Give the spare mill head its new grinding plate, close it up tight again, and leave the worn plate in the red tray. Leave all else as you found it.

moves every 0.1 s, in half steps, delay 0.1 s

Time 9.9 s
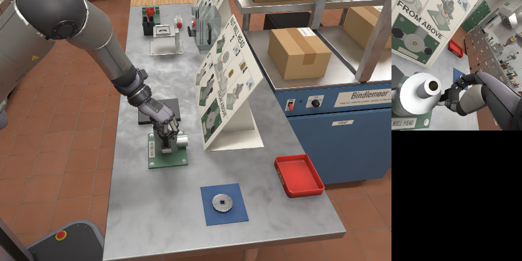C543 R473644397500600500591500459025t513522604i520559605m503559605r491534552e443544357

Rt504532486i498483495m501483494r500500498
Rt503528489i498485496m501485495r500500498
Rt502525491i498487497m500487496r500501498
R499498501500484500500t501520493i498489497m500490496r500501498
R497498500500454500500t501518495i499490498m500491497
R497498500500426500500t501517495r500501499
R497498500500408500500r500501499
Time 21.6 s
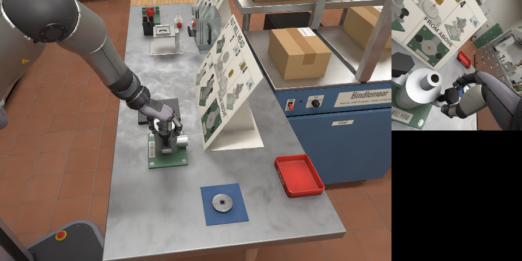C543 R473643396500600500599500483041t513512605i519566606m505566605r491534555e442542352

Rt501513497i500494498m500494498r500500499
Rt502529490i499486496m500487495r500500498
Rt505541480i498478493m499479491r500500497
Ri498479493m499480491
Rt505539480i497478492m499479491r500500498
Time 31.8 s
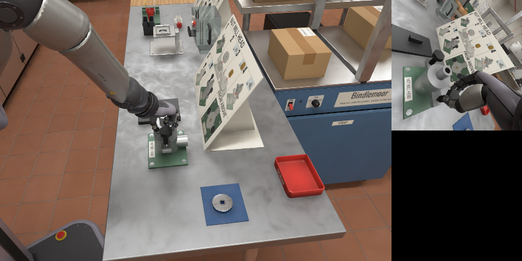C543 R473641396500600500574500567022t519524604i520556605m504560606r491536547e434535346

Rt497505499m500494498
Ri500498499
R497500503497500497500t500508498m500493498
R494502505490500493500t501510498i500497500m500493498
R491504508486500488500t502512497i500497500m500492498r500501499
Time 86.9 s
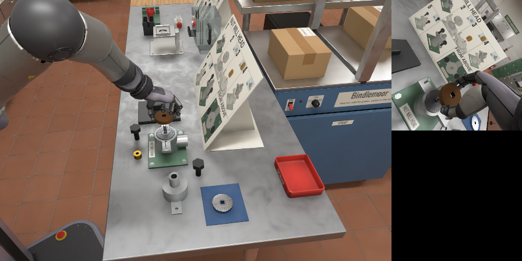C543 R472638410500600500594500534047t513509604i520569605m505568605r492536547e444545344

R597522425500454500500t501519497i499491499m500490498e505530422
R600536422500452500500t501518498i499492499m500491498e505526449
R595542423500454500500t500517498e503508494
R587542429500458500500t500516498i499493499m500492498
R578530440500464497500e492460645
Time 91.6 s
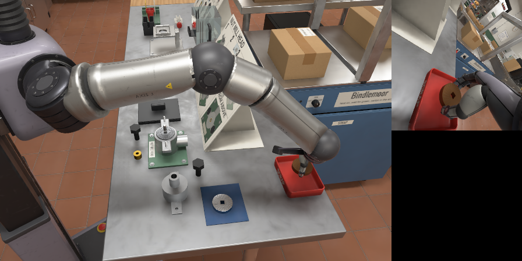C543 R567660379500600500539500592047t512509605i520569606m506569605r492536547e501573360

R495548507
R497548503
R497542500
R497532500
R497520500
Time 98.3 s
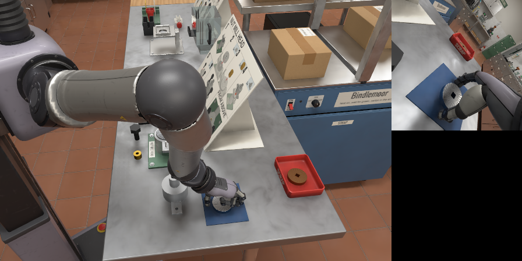C543 R512672358500600501600500508061t513503605i520576606m505577605r492534555e487560325

Rt501511499i500497500m500496499r500500499
Rt502528495i499488499m500488497r500500498
Rt504543486i498477496m499478494r500500497
Rt503541485i498478496m499478494
Rt503540486i498478496m499477494r500500498
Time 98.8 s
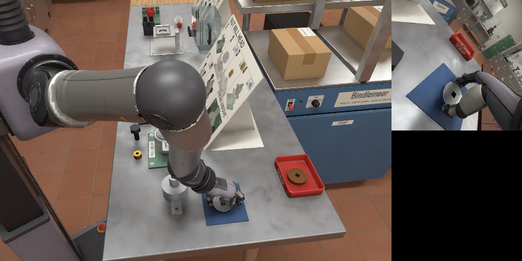C543 R512672358500600501600500508047t513511604i520570606m505571605r492534553e487560325

Rt502534490i499481497m500481496r500500498
Rt501527493i499485498m501485497r500500498
Rt500519496i499489499m501489498r500500498
Rt500514498i499492499m501491499r500500498
Rt500511499i499494500m501493500r500501498
Rt500508500i499496500m501495500r500501498
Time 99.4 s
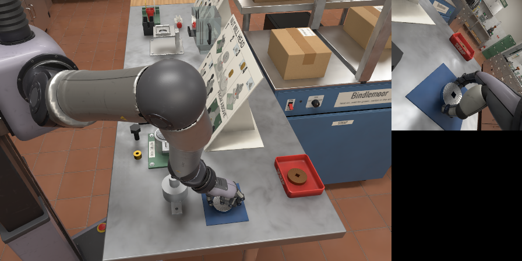C543 R512672358500600501600500507048t513510605i520570605m505570605r492534549e487560325

R499492501t500506500i499497500
R499480501t500512499i499495500m500493499r500501500
R498460504t501520497i499491499m500490498
R500438508t502531492i499486498m499485496
R498416521t503536490i499483497m499482495e468406557
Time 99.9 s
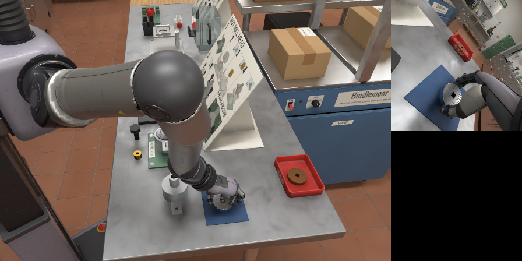C543 R512669359500600501600500508047t513510605i520569606m506570605r492536548e486558326

R501398537t502532492i499485498m500483496r500500499
R502394558500498500500t502527494i499487499m500485497
R504398581500496500500t501522496i499490499m500488498r500501499
R503406595500494500500t501516497i499493499m500491498
R503410606499492501500t500512499i499495500m500493499
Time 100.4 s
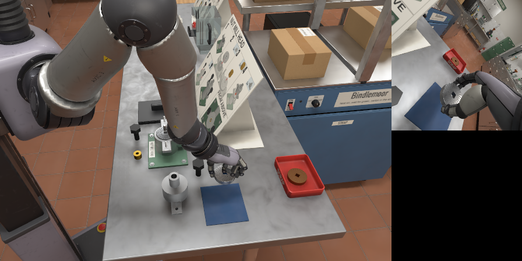C543 R513648370500600501600500509047t513510605i521570605m505570606r492536547e476535344

R502414609t500509499i499496500m501494499
R502416612500494500500
R502416612500494500500t501514498i499494499m500492498
R504416613501492499500t501521497i499491499m500489498
R502416612500492500500t502526495i499488499m500487497
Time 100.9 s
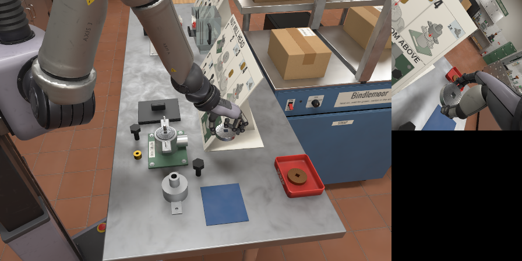C543 R514631392500600500599500514048t512509604i520569605m505570605r492537547e458523370

R503420606m500487497
R501442578500496500500t502525495i498489499
R498466545t502523496i498490499m500488497
R499486517501498499500t502521497
Rt501519497i499491499m500489498
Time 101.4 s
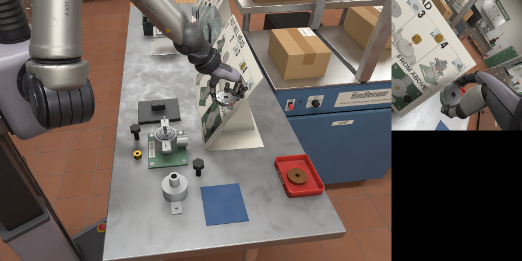C543 R515621406500600500599500516047t513510605i520569606m506570605r492537547e442524388

Rt501518497i499492499m500491498
Rt501517497i499493499
Rt500516498m500492498 B499500500
Rt501517498m500491499 B493503500
Rt501519497i499492499m500490498 B481509500
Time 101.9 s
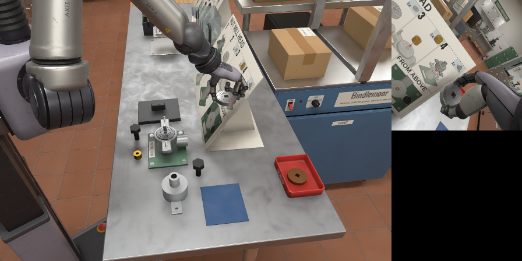C543 R515621406500600501599500517048t513509604i520569605m506570605r492537547e440524388

Rt501521497i499491500m500489498 B467515500
B456520500
B449523500
Ri499490499 B446524500
Rt501522496m500488497 B447523500
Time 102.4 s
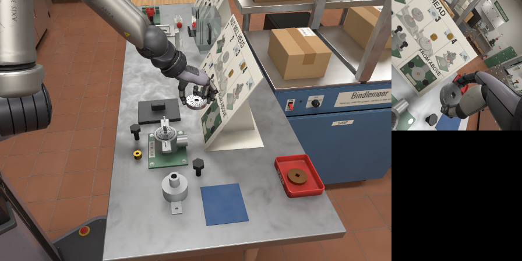C543 R489621401500600501599500517047t513510605i520570606m506570605r492537547e415524382

Rt501523496i499489499 B453521500
Ri499490499 B463517500
Rt501522496 B475511500
B489505500
Rt501521497i499491499m500489498
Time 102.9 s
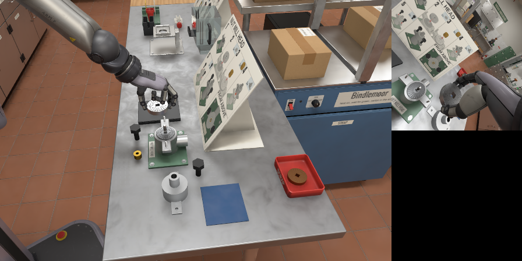C543 R470620396501600501599499517047t513510605i520569606m506570605r492537547e398524378

Rt501520497
Rt501519497m500490498
Ri499492499
Rt500518497
Rm500491498
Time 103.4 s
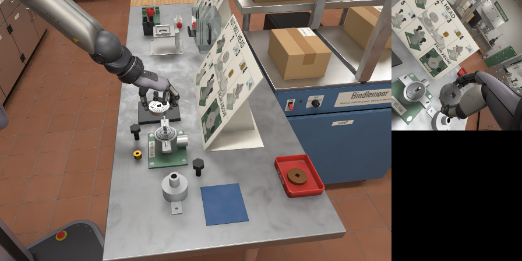C543 R471621397500600501599500517047t513510605i520569605m506570605r492537547e398524378

hold
Rt501519497m500490498
hold
hold
R499500501
R500508508500498500500
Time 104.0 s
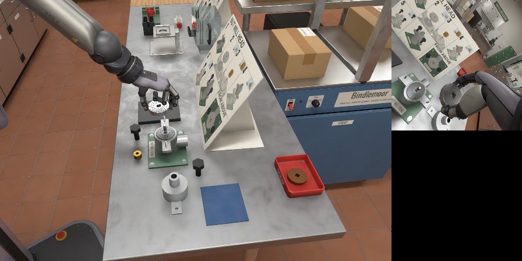C543 R471621397500600501599500517047t512510604i520569605m506570605r492537547e398524378

R499524523500492500500
R498546540501488499500
R498564554501486499500e603514468
R499574561504488499500e628526456
R496576558e641542447
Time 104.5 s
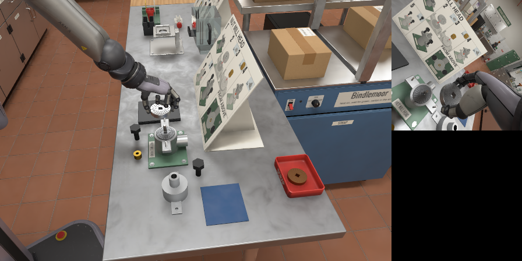C543 R471630404500600501597499524047t512510604i520569605m506570605r492537547e412526375

R497570547501498499500e638554441
R497560532500506500500e627562440
R499546517497510500500e606562444
R501532504496510501500e580554451
R500520500496508501500e550538465
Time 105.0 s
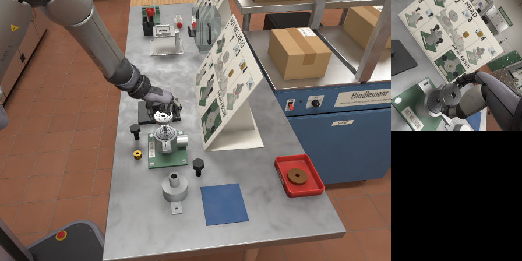C543 R471642411500600501598499522047t512510604i520569605m506570605r492537547e432535366

R499508499
R497502500500502500500t502520497
hold
hold
hold
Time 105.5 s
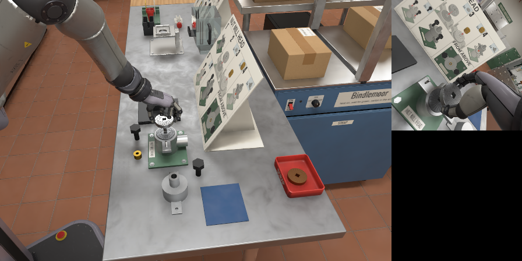C543 R471644410500600500598500519047t513510605i520569605m506570605r492537547e439540361

hold
R499498501500506500500
R499500501500510500500
R497504503
R496508501
R497510500
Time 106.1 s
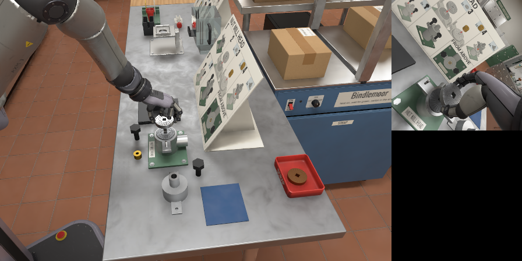C543 R471645411500600500599500515047t513510605i520569605m506570605r492537547e439541363

R497512500
R499512501
R499512501
R499512501
R497514500
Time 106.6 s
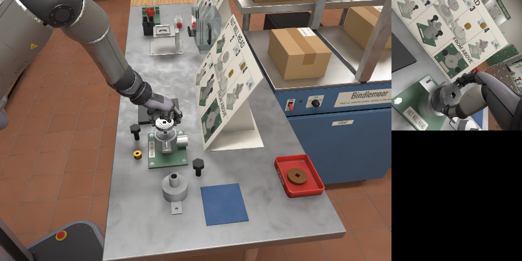C543 R471648411500600500599500515047t513510605i520569605m506570605r492537547e440543364

R497514500
R497514500
R499512501
R499512501
R499512501
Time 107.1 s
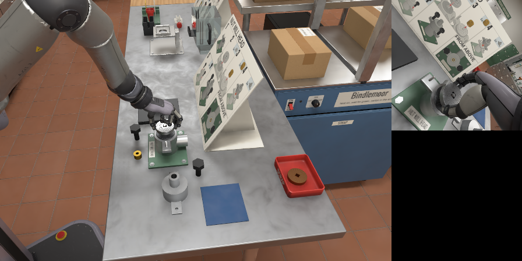C543 R472651410500600500599500515047t513510605i520569605m506570605r492537547e442544365

R496514501
R496512501
R497512500
R499510501
hold
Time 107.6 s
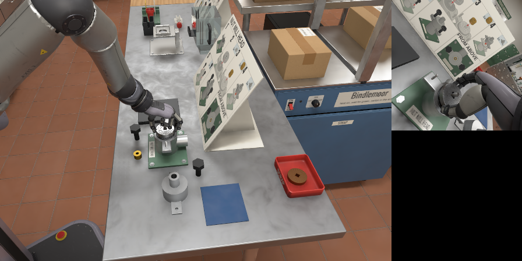C543 R471654410500600500599500515047t513510605i520569605m506570605r492537547e443547366

R499502501
hold
R497500500
hold
Rt501517498i499493500m500491498
Rt500507500i500497500m500496500
Rt500499500i500501500m500501500
Rt500498500i500502500m500502500
Rt500497500i500503500m500503500
hold
R499498501t500497500i500503500m500503500
